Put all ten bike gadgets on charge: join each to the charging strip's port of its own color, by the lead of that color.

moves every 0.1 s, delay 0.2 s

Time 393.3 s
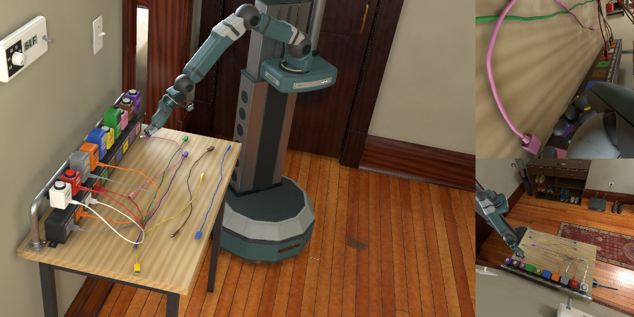C533 R445796731443579521480511403008t518530606i518564608m507543574e531691787

Ri500498500
Rt500501500i500499500
Rt500500498i500496498
Rt500501500i500499500
Rt500502499i500497499m500500499
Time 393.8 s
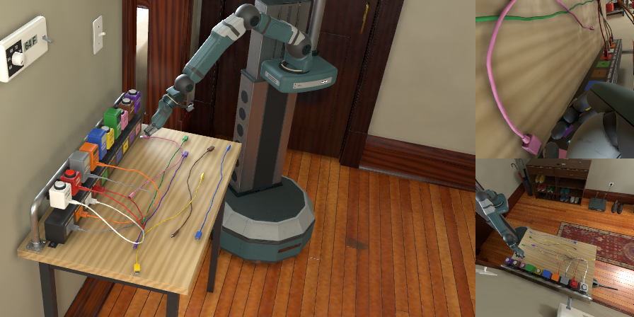C533 R445796731443579521480511403001t518535607i518559608m507543574e531691787

Rt500500501i500502501m500500501
hold
hold
hold
hold
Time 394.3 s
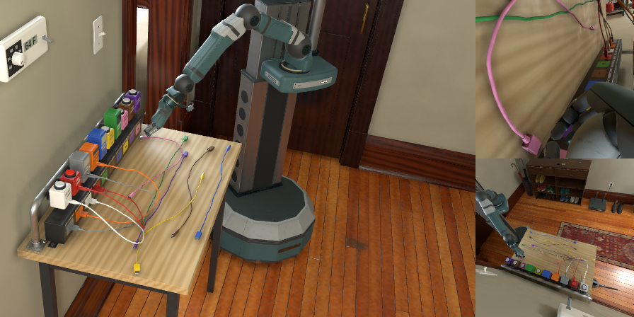C533 R445796731443579521480511403000t518536606i519558608m507543574e531691787

hold
R498500501
R495499501
R493500502500501500500
R492501502
R493501502
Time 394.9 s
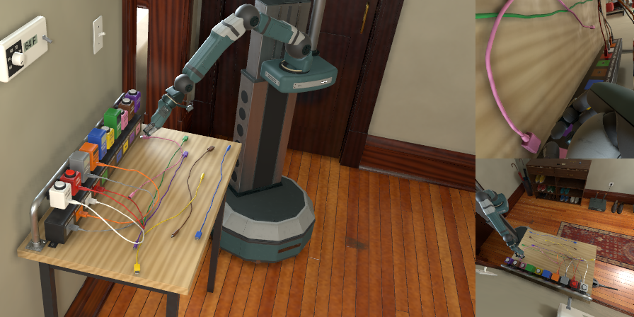C533 R444796731443579521480512403000t518536606i519558608m507543575e531691787

R494500502
R495500501500501500500
hold
R499500500
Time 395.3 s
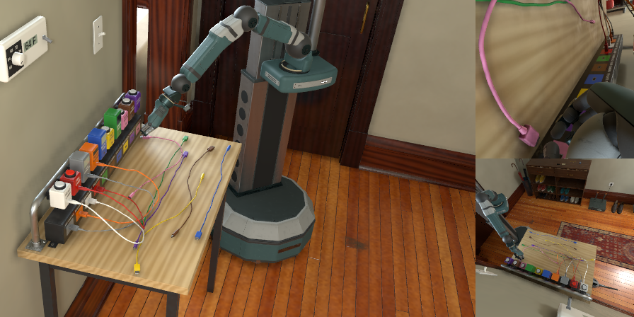C533 R441796732443579522479512403000t518536606i519558608m507543575e529693788

hold
R504500499500499500500
R508500498
R510500498500499500500
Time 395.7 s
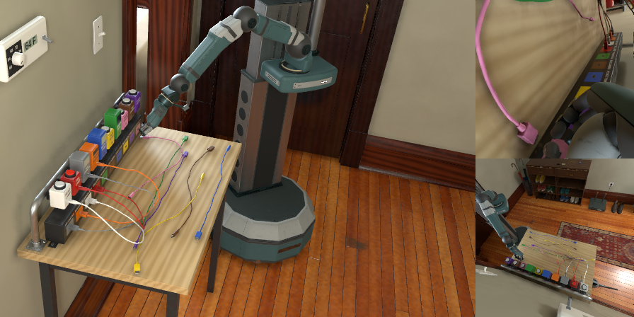C533 R440796732443579522479512403000t518536606i519558608m507543575e529694788

R509500498500499500500
R506501499
hold
hold
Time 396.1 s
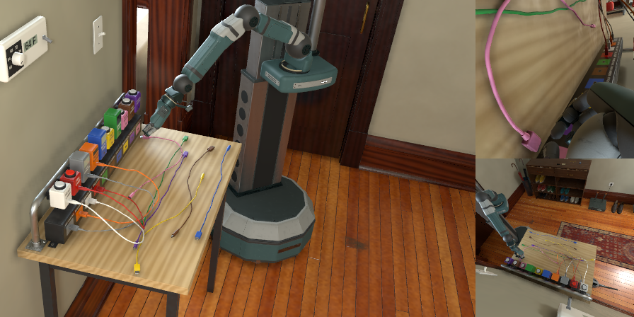C533 R444797731443579521480512403000t518536606i519558608m507543575e530692787

hold
Rt499489501i498511500
Rt499488501
hold
Rt500497499
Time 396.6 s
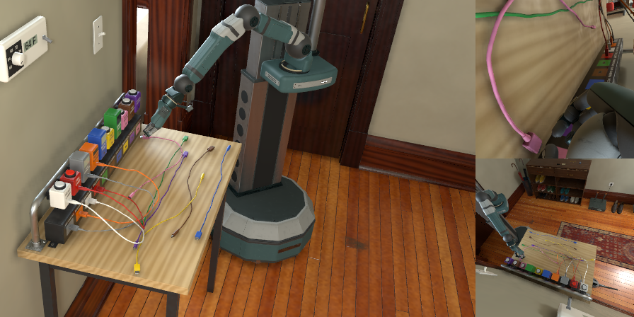C533 R444797731443579521480512403009t517530607i518564608m507543575e531692787

hold
hold
R500500500499500501500
R500501501498500502500
R499503502497501504500
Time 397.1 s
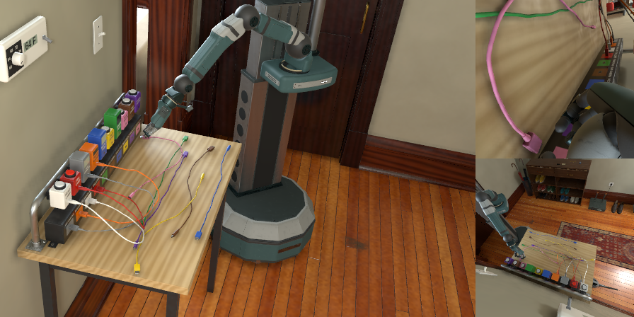C533 R444797731443579521480512403017t517525606i517569608m507543575e531692787

R497506503495501507500
R497507504494502507500
R498506503495501506500
R499503502497501503500
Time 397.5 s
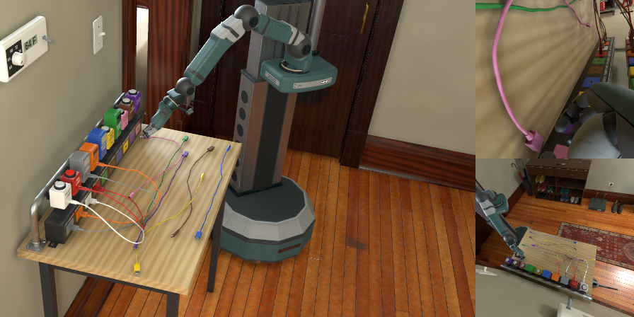C533 R443798732438576517478505402017t517525606i517569608m507543575e530692788

hold
hold
hold
R499504500500500501500
R499507500
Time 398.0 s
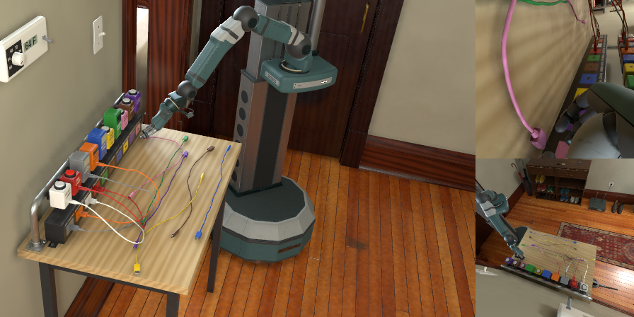C533 R442799732435575515477500403017t517525606i517569608m507543575e529693788

R499509500
R500508500
R500507500
R500506500
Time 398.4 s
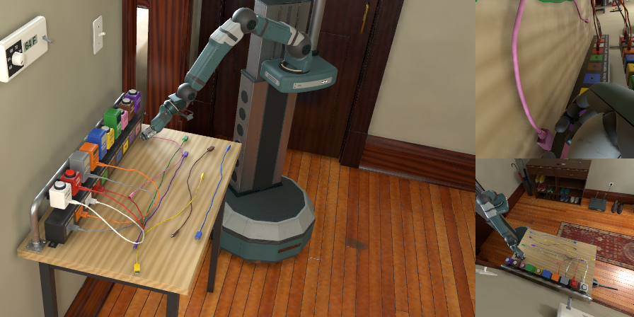C533 R442802732435574515477500403017t517525606i517569608m507543575e529695787

hold
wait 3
R501501500t501505500i501495500
hold
R500502500i501495500
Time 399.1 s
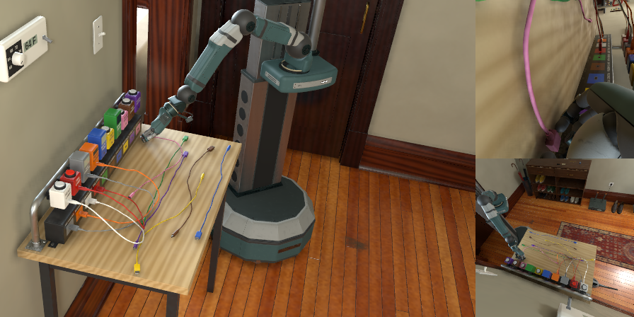C533 R442804732435574515477500403017t517525606i517569608m507543575e528697787

R500502500i500495500
Ri500495500
Rt500502500i500495500
Rt500503500i501495500
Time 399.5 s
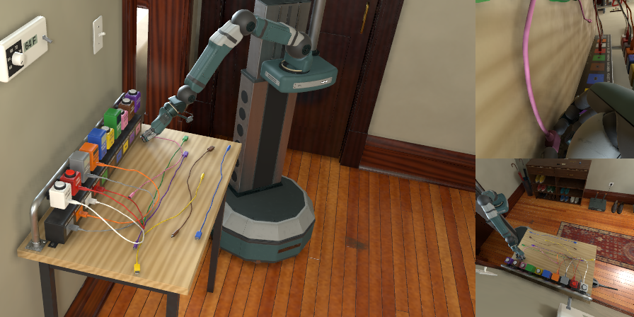C533 R442804732434574515477499403009t517529606i518564608m507543575e528697787

Rt500501500i500499500
Rt501502499i501496498m500500498
Rt501506497i502492496m500500497
Rt501509495i502490494m500500497
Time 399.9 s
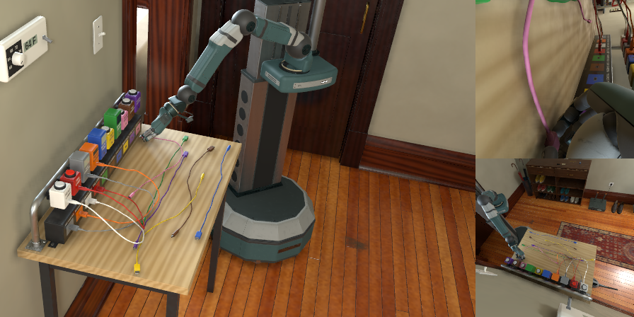C533 R442804732434574515477499403007t517531607i518561608m507543575e528697787

Rt501508496m500500497
R500501501t501509497i502489495m500500497
R501497501500500499500t500509497m500500497
R502491500500501498500m500500497
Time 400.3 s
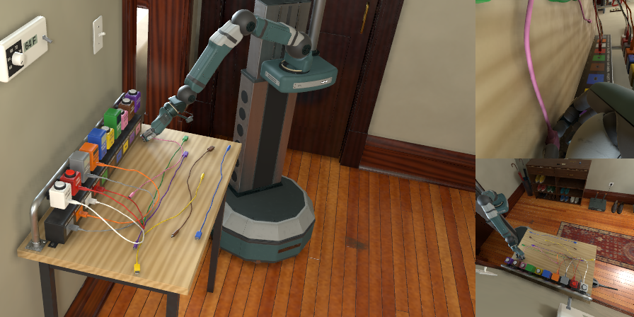C533 R442804732435574515477499403005t518532605i518561608m507543571e528697787

R501484498498503494500t500507497i501490495m500500497
R500480497497506491500t500504498i501493496m500500497
R500482498497507490500t500503499i501494497m500500497
R500486498498506491500m500500497
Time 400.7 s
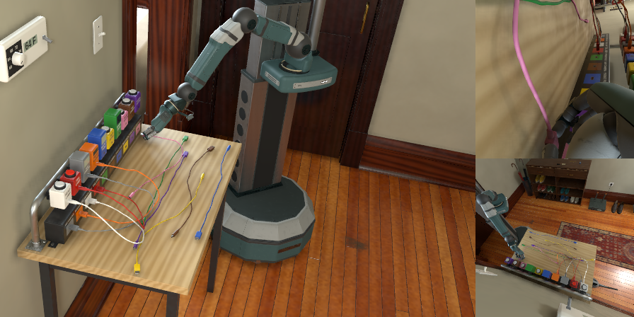C533 R443801732438577516475500403004t518533606i519560609m507543567e529694787

Rm500501498
R500497499
hold
hold
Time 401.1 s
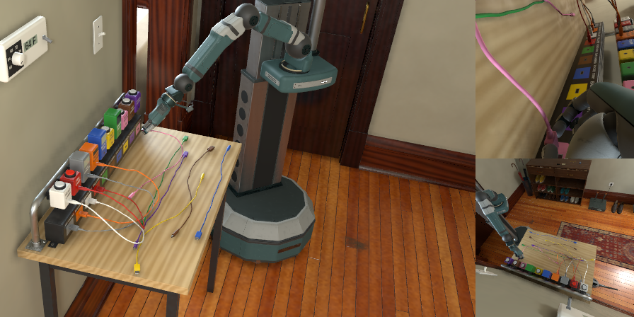C533 R443795731449584518468500405004t518532606i519560609m507544564e530691788

hold
hold
hold
hold
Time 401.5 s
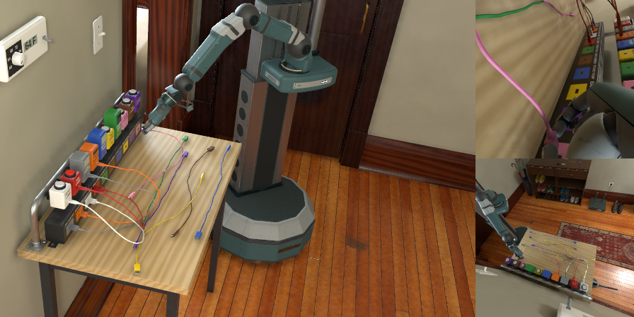C533 R443795731448584518468500405005t518532606i519560609m507544563e531691788

R499500501500499502500
R497501501500498505500
R496502501500497508500
R495502501500496510500
R494501502500497509500
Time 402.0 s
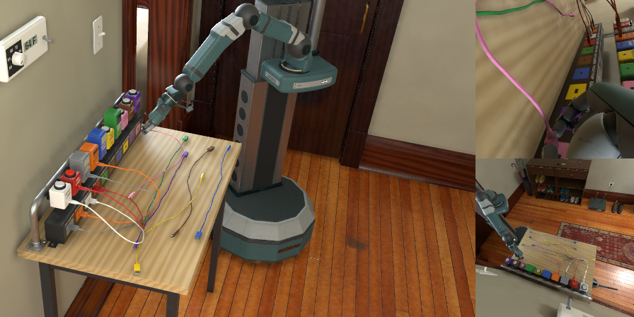C533 R442795731446582517469499405005t518532606i519560609m507544563e530691788

R493501502500498505500
R494501502501499502500
R495501501500500501500
Ri501493496m500501499
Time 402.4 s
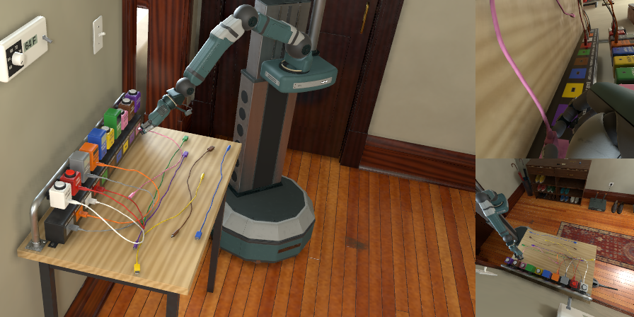C533 R440796732436576514473496404005t518532606i519560609m507544563e529692788

Rt499504498
Rt499506497i501492495
Rt499507497i501491495
Rt500510495i502488493m500500501
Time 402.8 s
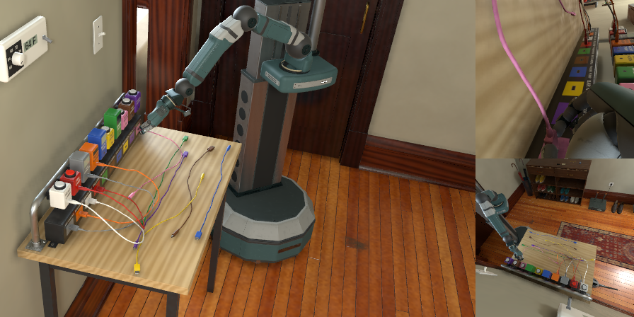C533 R439796732436575514473496404005t519532606i519560608m507545562e529693788

Rt501518490i504481487
Rt502523487i505477484
Ri505477483
Rt502524486i506476483
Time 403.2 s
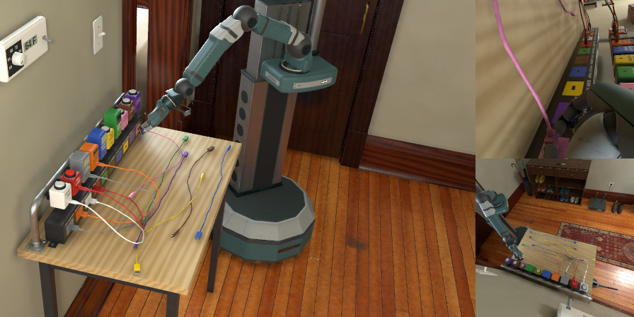C533 R439796732436575514473496404005t519533606i519560608m507545563e529693788

R498500501500500500500
Ri506476483
hold
hold
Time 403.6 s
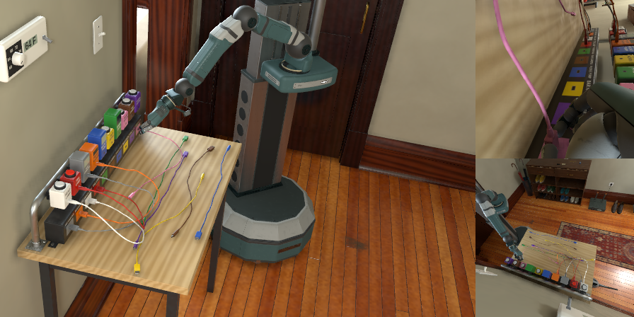C533 R439796731435575514474496404005t519533607i518560608m507545563e529693788

R497500501
R496501502
R495501502
R494501502500501500500
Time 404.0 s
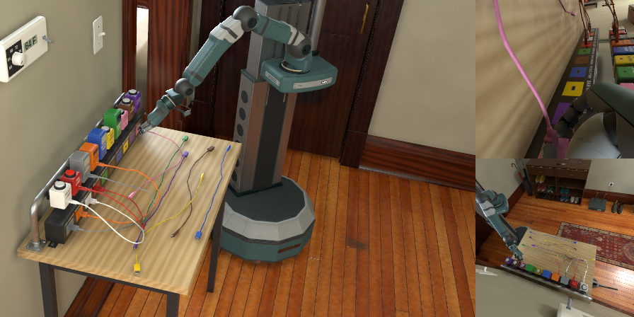C533 R439796731435575514474496404005t519533607i518560608m507545563e529693788

R494500502
hold
hold
hold
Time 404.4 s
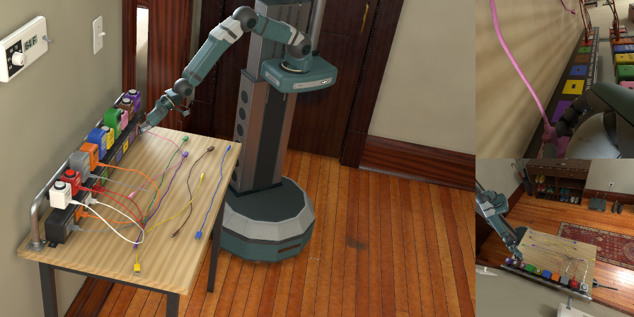C533 R437796732435575515473496404005t520533607i518560608m507545563e529694788

hold
hold
Rt500524485m500500499
hold
hold
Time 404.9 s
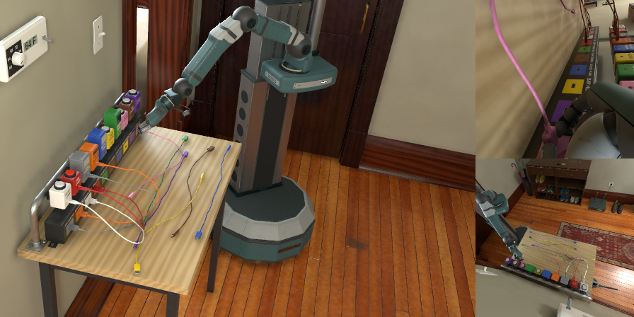C533 R437796732435575515473496404005t520533607i518560608m507545563e528694788

hold
hold
hold
hold
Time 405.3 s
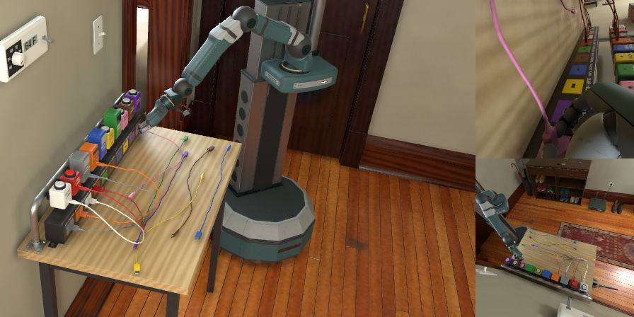C533 R437796732435575515473496404005t519533607i518560608m507545562e528694788

hold
hold
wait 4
R496501502
R494501503
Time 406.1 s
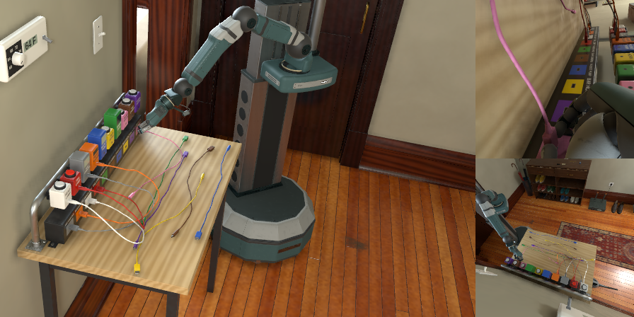C533 R437796732435575515473496404005t519533607i518560608m507545562e528694788

R493501503500501500500
hold
hold
Rt502524484
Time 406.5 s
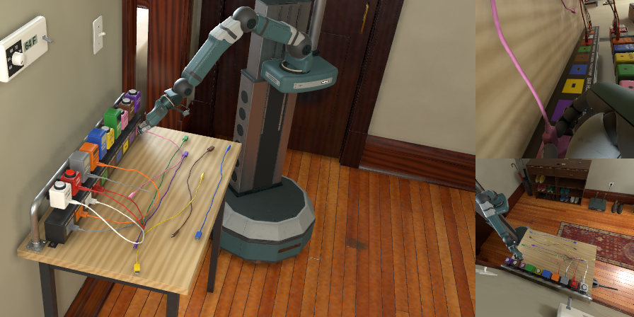C533 R437796732435575515473496404005t519533607i518560608m507545562e528694788

hold
R493501503
R491501503
R492501503
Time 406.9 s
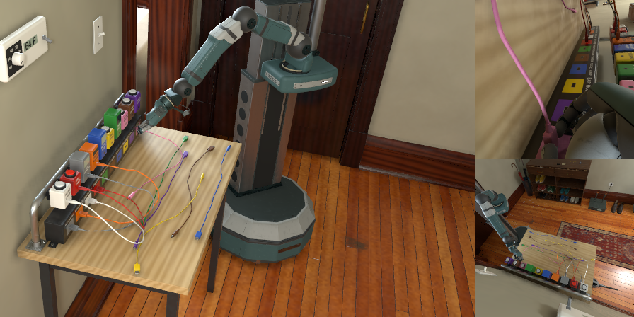C533 R437796732435575515473496404005t519533606i518560608m507545562e528694788

hold
hold
hold
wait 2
R500501501t501522486i505478485
